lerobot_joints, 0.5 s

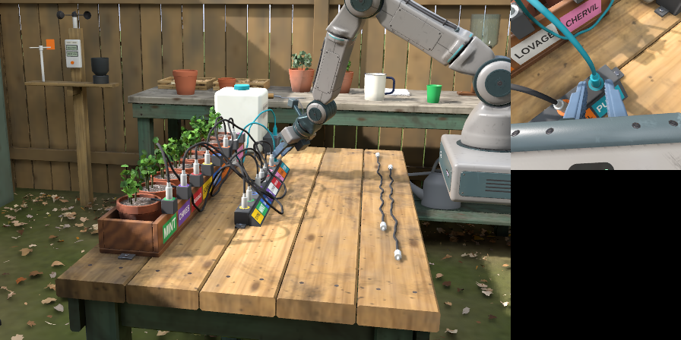R joints 5 53 -18 110 7 -26 16, 636 -246 64, 60 -41 -69, -55 -83 1, 23. Torso joints 600. Base. Camera 325 1576 487, 20 -95 -25, -98 -21 1
{"j1.pos": 4.9, "j2.pos": 53.2, "j3.pos": -17.8, "j4.pos": 110.1, "j5.pos": 6.8, "j6.pos": -25.7, "j7.pos": 15.9, "grip.pos": 21, "t1.pos": 600.1, "forward.pos": 0.0, "left.pos": 0.0, "turn_left.pos": 0.0}

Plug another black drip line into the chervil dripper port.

{"j1.pos": 19.3, "j2.pos": 37.0, "j3.pos": -7.2, "j4.pos": 115.3, "j5.pos": -10.2, "j6.pos": -8.1, "j7.pos": 15.4, "grip.pos": 21, "t1.pos": 600.0, "forward.pos": 0.1, "left.pos": 0.0, "turn_left.pos": 0.0}
